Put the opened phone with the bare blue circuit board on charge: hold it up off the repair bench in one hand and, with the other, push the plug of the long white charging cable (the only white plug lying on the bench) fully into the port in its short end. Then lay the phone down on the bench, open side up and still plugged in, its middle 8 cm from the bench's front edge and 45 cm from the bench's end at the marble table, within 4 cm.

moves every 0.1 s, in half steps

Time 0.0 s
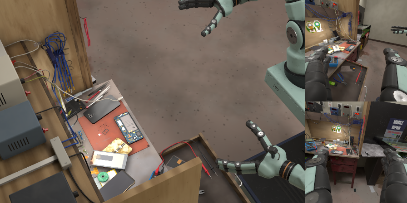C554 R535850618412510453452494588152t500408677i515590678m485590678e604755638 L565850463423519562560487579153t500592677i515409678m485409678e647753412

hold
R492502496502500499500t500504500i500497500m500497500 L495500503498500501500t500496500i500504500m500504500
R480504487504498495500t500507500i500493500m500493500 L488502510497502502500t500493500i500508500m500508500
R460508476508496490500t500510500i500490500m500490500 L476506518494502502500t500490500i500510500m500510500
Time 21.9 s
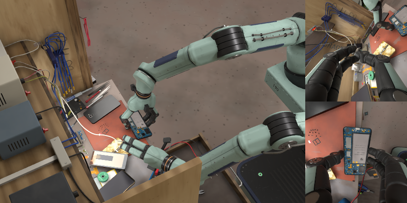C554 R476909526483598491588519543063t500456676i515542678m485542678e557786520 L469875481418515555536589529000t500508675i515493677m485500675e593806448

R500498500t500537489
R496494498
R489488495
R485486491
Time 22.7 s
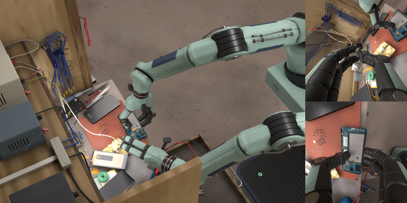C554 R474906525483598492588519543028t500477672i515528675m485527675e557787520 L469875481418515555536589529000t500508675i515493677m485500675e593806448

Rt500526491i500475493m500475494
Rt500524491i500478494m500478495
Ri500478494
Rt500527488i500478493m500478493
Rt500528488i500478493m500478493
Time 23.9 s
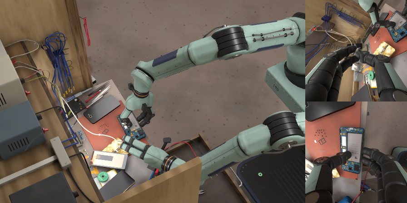C554 R474906525482598491588520543027t500475674i515525677m485525676e557785520 L469875480418515555536589529000t500508675i515493677m485500675e593806448

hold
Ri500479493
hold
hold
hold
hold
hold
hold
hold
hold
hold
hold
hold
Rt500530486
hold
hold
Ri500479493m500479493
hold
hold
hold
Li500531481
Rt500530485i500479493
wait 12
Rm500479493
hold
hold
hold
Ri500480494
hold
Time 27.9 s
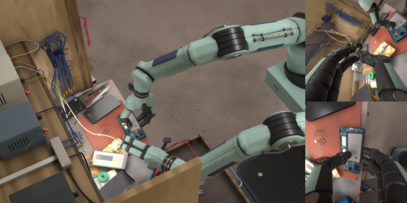C554 R474906525482598491588520543027t500476674i515525677m485525677e557786520 L469875481418515555536589529000t500508675i515493677m485500675e593806448

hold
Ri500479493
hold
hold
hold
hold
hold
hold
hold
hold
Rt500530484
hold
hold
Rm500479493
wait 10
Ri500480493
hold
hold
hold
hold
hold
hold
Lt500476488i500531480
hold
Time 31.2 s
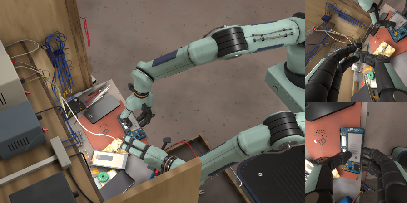C554 R474906525482598491588520543027t500476674i515525677m485525677e557786520 L469875481418515555536589529000t500508675i515493677m485500675e593806448

hold
Rt500531484
hold
hold
hold
hold
hold
hold
Ri500480494
hold
hold
hold
Ri500479493
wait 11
Rm500479494
hold
hold
Rm500479493
hold
Lt500475486i500531481
hold
hold
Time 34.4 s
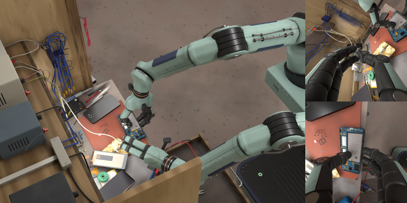C554 R474906525482598491588520543027t500476674i515526677m485525677e557786520 L469875480418515555536589529000t500508675i515493677m485500675e593806448

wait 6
Rt500517493i500490497m500489497
Rt500501500i500499500m500499500
Rt500499500i500501500m500501500
hold
Rt500499500i500501500m500502500
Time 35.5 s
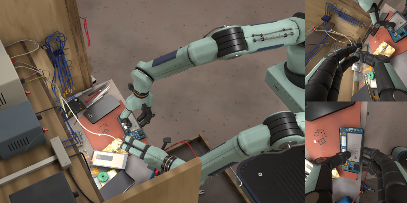C554 R474906525483598491588519543029t500474675i515527678m485525677e557786520 L469875480418515555536589529000t500508675i515493677m485500675e593806448

Ri500502500
Rt500495500i500505500m500507501
Rt500490501i500509500m500513501
Rt500486501i500512500m500514501
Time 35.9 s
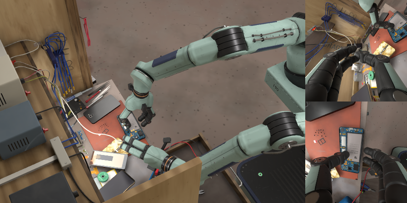C554 R474906525483598491588519543044t500467675i515533678m485534678e557786520 L469875480418515555536589529000t500508675i515493677m485500675e593806448

Rt500485501i500513500m500513500
Rt500486501i500512500m500511500
Rt500489501i500510500m500509500
hold
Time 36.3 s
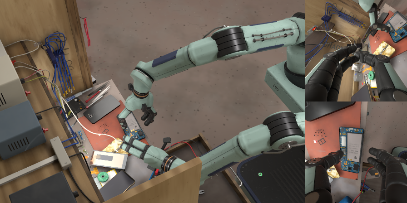C554 R474906525483598491588519543073t500451677i515547678m485547678e557786520 L469875480418515555536589529000t500508675i515493677m485500675e593806448

hold
R500500500m500502500
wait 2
R500498500
R500496500
R500494500
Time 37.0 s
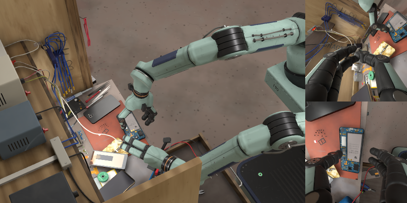C554 R474906525483598491588520543077t500449677i515549678m485549678e557786520 L469875481418515555536589529000t500508675i515493677m485500675e593806448

R499490498
R497486499501500497500
R492484498503500493500
R486486497507500488500
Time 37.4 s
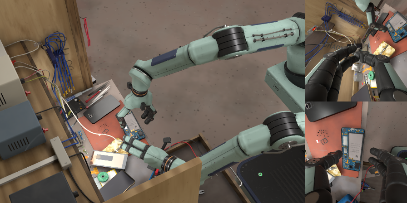C554 R473903525485598492588517544077t500449677i515549678m485549678e557786520 L469875481418515555536589529000t500508675i515493677m485500675e593806448

R484488494509500485500
R484492494509500485500
R486494497506500487500
R489494498505500489500
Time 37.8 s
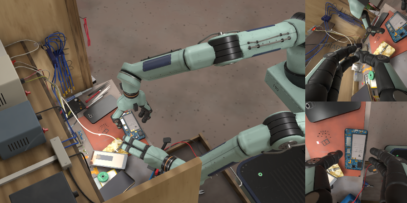C554 R470901524495600498590505544077t500449677i515549678m485549678e553794520 L469875480418515555536589529000t500508675i515493677m485500675e593806448

R492496498503500491500
R494498499503500493500
R497498499
hold
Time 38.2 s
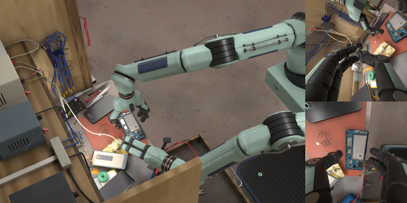C554 R469901524500600500590500544077t500449677i515549678m485549678e551799522 L469875481418516555536589529000t500508675i515493677m485500675e593806448

R500498500500500500500
hold
hold
hold
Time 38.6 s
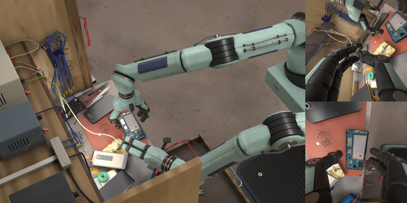C554 R469901524500600500590500544077t500449677i515549678m485549678e551799522 L469875481418515555536589529000t500508675i515493677m485500675e593806448

R499508498
R499516498500498500500
R501524497500496500500
R501526497500494500500
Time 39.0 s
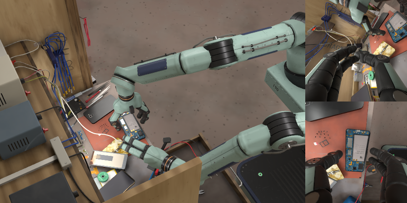C554 R468904524501600500589499546077t500449677i515549678m485549678e550801522 L469875481418515555536589529000t500508675i515493677m485500675e593806448

R501522497
R501516497500498500500
hold
hold
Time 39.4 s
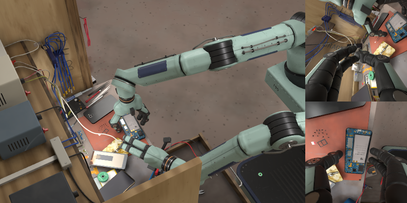C554 R468906523500600500588500547077t500450676i515549678m485549678e550802522 L469875481418515555536589529000t500508675i515493677m485500675e593806448

R508506502t500499500
R519506507t500498500
R529506512
R536504515
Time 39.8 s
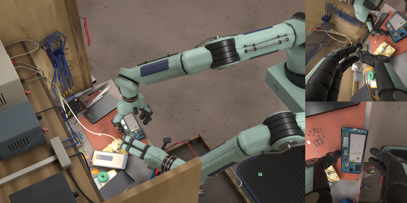C554 R472907525499600500588501547082t500444676i515549678m485549678e552799521 L469875480418515555536589529000t500508675i515493677m485500675e593806448

R535504517t500504500
R532504515t500506500
R522504512
R515504509t500508500 L500500500
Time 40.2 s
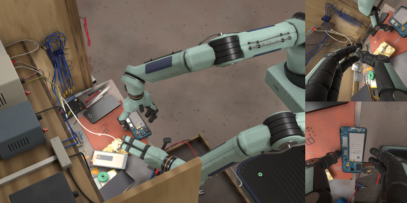C554 R477907527499600500588501547081t500445676i515549678m485549678e554794519 L469875481418515555536589529000t500508675i515493677m485500675e593806448

R507504503
R499504498t500508500
R496498498
R499494498t500506500
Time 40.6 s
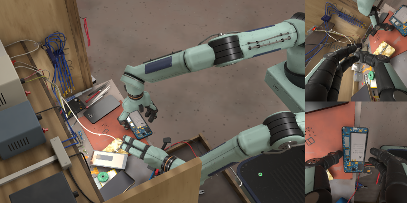C554 R477906527500600500588500547075t500451676i515549678m485549678e554794519 L469875481418515555536589529000t500508675i515493677m485500675e593806448

hold
R500496500t500502500
Rt500501501
R500500500t500500501
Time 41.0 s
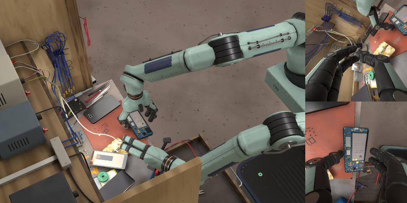C554 R476906527501600500588499547074t500453677i515549678m485549678e554794519 L469875480418515555536589529000t500508675i515493677m485500675e593806448

Rt500499500
Rt500498500
hold
Rt500498500
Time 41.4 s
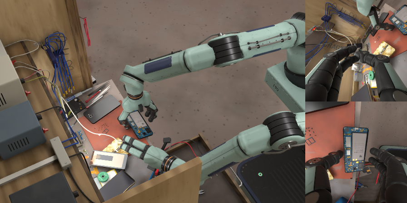C554 R477906527501600500588499547075t500451677i515549678m485549678e554794519 L469875480418515555536589529000t500508675i515493677m485500675e593806448

hold
hold
Rt500499499
hold
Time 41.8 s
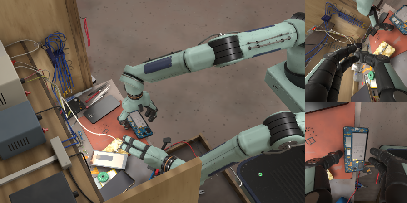C554 R477906527501600500588499547077t500450676i515549678m485549678e554794519 L469875480418515555536589529000t500508675i515493677m485500675e593806448

Rt500499500
hold
hold
Li500530482
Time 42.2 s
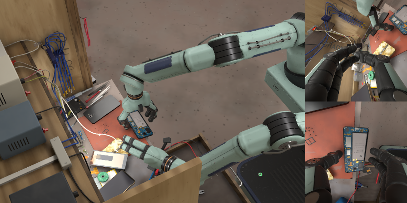C554 R477906527501600500588499547078t500449677i515549678m485549678e554794519 L469875480418515555536589529000t500508675i515493677m485500675e593806448

hold
hold
hold
hold
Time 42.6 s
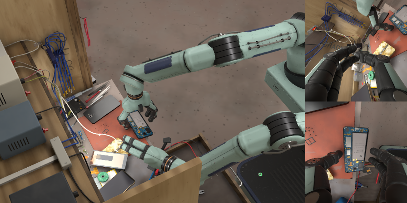C554 R477906527501600500588499547078t500449677i515549678m485549678e554794519 L469875480418515555536589529000t500508675i515493677m485500675e593806448

hold
hold
hold
hold
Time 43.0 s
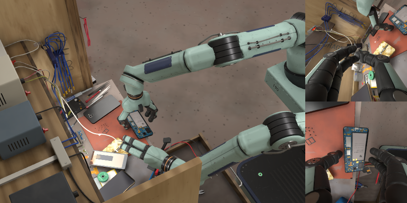C554 R477906527501600500588499547078t500449677i515549678m485549678e554794519 L469875480418515555536589529000t500508675i515493677m485500675e593806448

hold
hold
hold
hold
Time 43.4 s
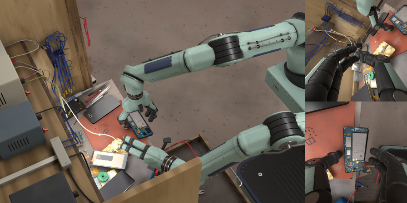C554 R477906527501600500588499547078t500449677i515549678m485549678e554794519 L469875480418515555536589529000t500508675i515493677m485500675e593806448

hold
hold
hold
hold
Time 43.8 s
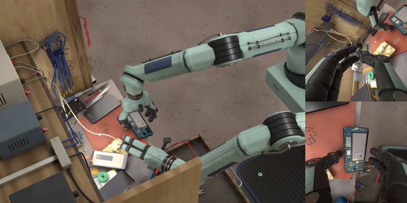C554 R477906527501600500588499547078t500449677i515549678m485549678e554794519 L469875480418515555536589529000t500508675i515493677m485500675e593806448

hold
hold
hold
hold
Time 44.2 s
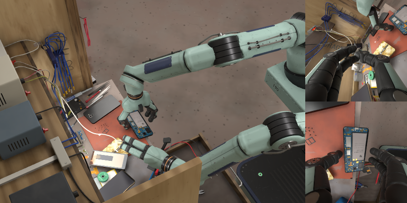C554 R477906527501600500588499547078t500449677i515549678m485549678e554794519 L469875480418515555536589529000t500508675i515493677m485500675e593806448

hold
hold
hold
hold
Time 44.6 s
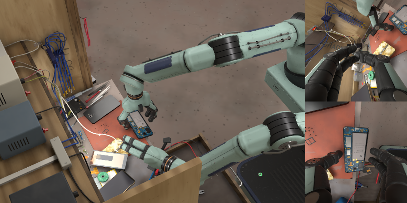C554 R477906527501600500588499547078t500449677i515549678m485549678e554794519 L469875480418515555536589529000t500508675i515493677m485500675e593806448

R500502500498498504500i500501500
R500504500495498511500t500498500i500503500m500503500
R501506502491500515500
R503510501489500519500t500498500
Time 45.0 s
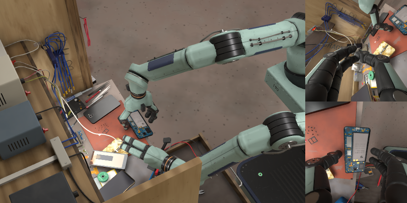C554 R476907527492600496587509548081t500447677i515551678m485552678e555790520 L469875480418515555536589529000t500508675i515493677m485500675e593806448

R502512503489500519500
R502512503491500515500
R502510503495500511500
R501506502
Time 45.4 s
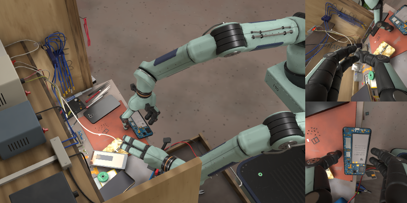C554 R477909527482598490586520547082t500447677i515551678m485552678e556784522 L469875481418515555536589529000t500508675i515493677m485500675e593806448

hold
R500502500
Rt500503500i500496500m500496500
Rt500505500i500495500m500495500
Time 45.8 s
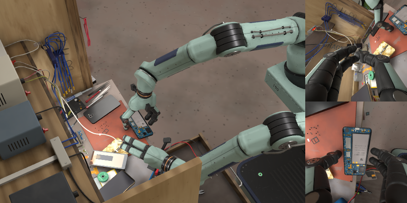C554 R476909527482598490586520547082t500447677i515551678m485552678e556784522 L469875480418515555536589529000t500508675i515493677m485500675e593806448

Ri500495500m500495500
Rt500505500i500495500m500495500
Rt500505500i500495500m500495500
Rt500505500i500495500m500495500
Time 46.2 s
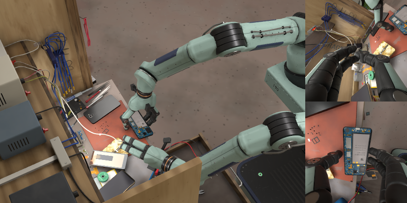C554 R476909527482598490586521547073t500449677i515544678m485545678e556784523 L469875480418515555536589529000t500508675i515493677m485500675e593806448

Rt500505500i500495500m500495500
Ri500501500m500501500
Rt500505500
Ri500502500m500502500
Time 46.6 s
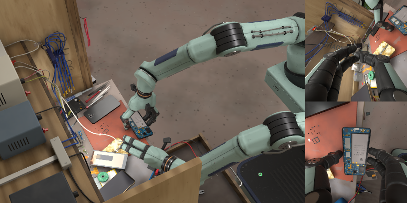C554 R476909527482598490586521547072t500450677i515544678m485545678e556784523 L469875480418515555536589529000t500508675i515493677m485500675e593806448

hold
hold
Rt500505499
Rt500505500
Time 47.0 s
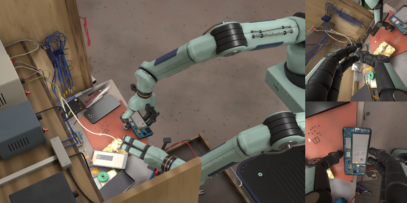C554 R476909527482598490586521547071t500451677i515544678m485545678e556784523 L469875480418515555536589529000t500508675i515493677m485500675e593806448

Rt500505500
Rt500505500
hold
hold
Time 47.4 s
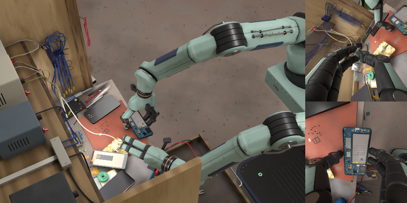C554 R476909527482598490586521547071t500451677i515544678m485545678e556784523 L469875480418515555536589529000t500508675i515493677m485500675e593806448

Rt500505500
hold
hold
Rt500504499i500497500m500497500
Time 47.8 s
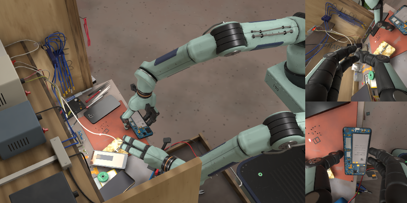C554 R476909527482598490586521547070t500452677i515545678m485545678e556784523 L469875480418515555536589529000t500508675i515493677m485500675e593806448

Rt500516497i500488498m500488498
Rt500528493i500479496m500479496
Rt500537490i500474494m500474494
Rt500536490
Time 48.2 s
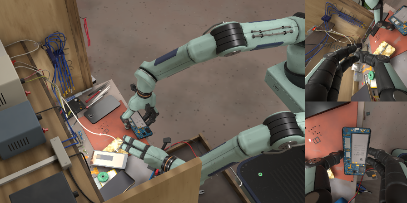C554 R476909527481598490586521547063t500455676i515540677m485541677e556784523 L469875480418515555536589529000t500508675i515493677m485500675e593806448

Rt500538489i500473494m500473494
hold
R503500501
R500498500
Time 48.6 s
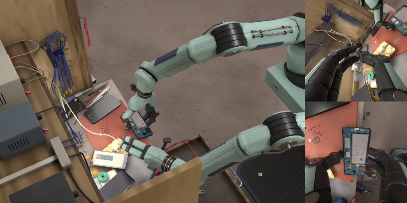C554 R476909527482598490586521547063t500455676i515540678m485541678e556784523 L469875480418515555536589529000t500508675i515493677m485500675e593806448

R493494497 Lt500474486
R486488493
R487488492
R494494494
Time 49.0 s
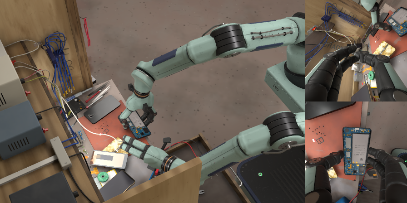C554 R474908526483598490586520547063t500456676i515541678m485541678e556785522 L469875480418515555536589529000t500508675i515493677m485500675e593806448

hold
R500498500
R501498502
hold
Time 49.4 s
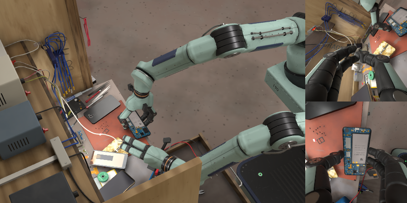C554 R474907526482598490586520547063t500456676i515541678m485541678e556785522 L469875480418515555536589529000t500508675i515493677m485500675e593806448

hold
hold
hold
hold
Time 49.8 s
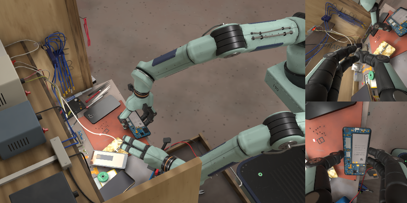C554 R474907526482598490586520547063t500456676i515541678m485541678e556785522 L469875480418515555536589529000t500508675i515493677m485500675e593806448

hold
hold
R503490498500494500500
R506478494499486503500
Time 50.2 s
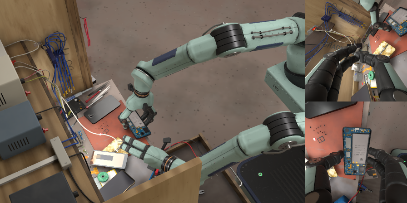C554 R474906525483598490584520550063t500456676i515541678m485541678e556785522 L469875480418515555536589529000t500508675i515493677m485500675e593806448

R508464490499476506500
R511454488499470506500
R514450488499466506500
R515452486497464507500
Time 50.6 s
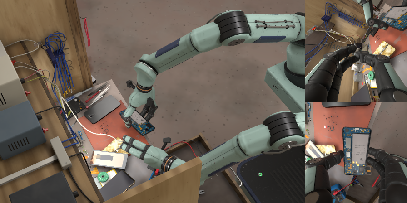C554 R477897523481597485570524567063t500456676i515541678m485541678e559775526 L469875480418515556536589529000t500508675i515493677m485500675e593806448

R515464486497464507500
R516474485497464507500
R518482483497464507500
R518486483499464506500
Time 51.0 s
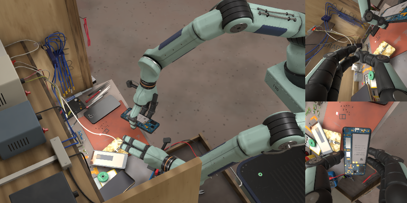C554 R480892519481596478548529583063t500456676i515541678m485541678e560767534 L469875480418515556536589529000t500508675i515493677m485500675e593806448

R518488483499464506500
R518488483497464507500
R520488482497464507500
R518488483497464507500
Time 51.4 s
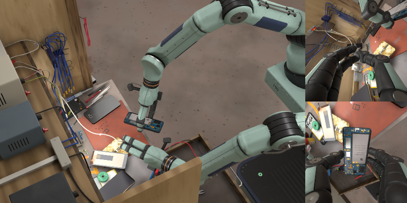C554 R484889515483594472523532592063t500456676i515541678m485541678e561763540 L469875481418515555536589529000t500508675i515493677m485500675e593806448

R518488483497464507500
R518488483497464507500
R518486483497466507500t500536489i500472492m500472493
R520488482497464507500
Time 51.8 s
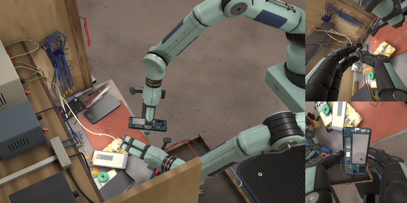C554 R488887511486593466496534594063t500456676i515541678m485541678e560761546 L469875480418515555536589529000t500508675i515493677m485500675e593806448

R518488483497464507500
R518488483497464507500
R518488483497464507500
R518488483497464507500
